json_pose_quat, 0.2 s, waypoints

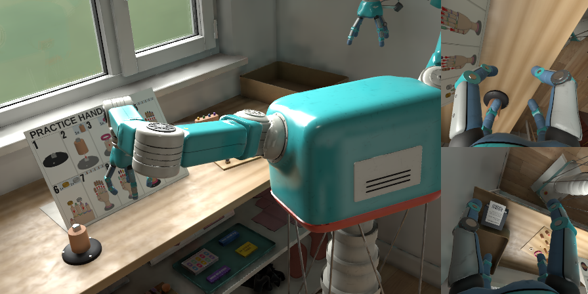R 438 -324 328, 0 0 -100, 0 100 0, 126, tips 0 -73 123, 72 0 123, 0 72 123, -72 0 123. L 194 563 126, -1 0 -100, -3 -100 0, 75, tips 0 44 123, 44 0 123, 0 -44 123, -44 0 123. Base. Camera -936 691 797, 84 -28 -46, -35 -93 -7
{"right": {"position": [0.438, -0.324, 0.328], "rotation": [0.001, 0.000, -1.000, 0.000], "gripper": 0.126, "thumb": [0.000, -0.073, 0.123], "index": [0.072, 0.000, 0.123], "middle": [0.000, 0.072, 0.123], "ring": [-0.072, 0.000, 0.123]}, "left": {"position": [0.194, 0.563, 0.126], "rotation": [0.002, -1.000, 0.014, 0.004], "gripper": 0.075, "thumb": [0.000, 0.044, 0.123], "index": [0.044, 0.000, 0.123], "middle": [0.000, -0.044, 0.123], "ring": [-0.044, 0.000, 0.123]}, "base": [0.000, 0.000, 0.000]}

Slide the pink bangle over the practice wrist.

{"right": {"position": [0.437, -0.324, 0.328], "rotation": [0.000, 0.000, -1.000, 0.000]}, "left": {"position": [0.211, 0.513, 0.126], "rotation": [0.000, -1.000, -0.007, 0.001], "gripper": 0.076, "ring": [-0.045, 0.000, 0.123]}}
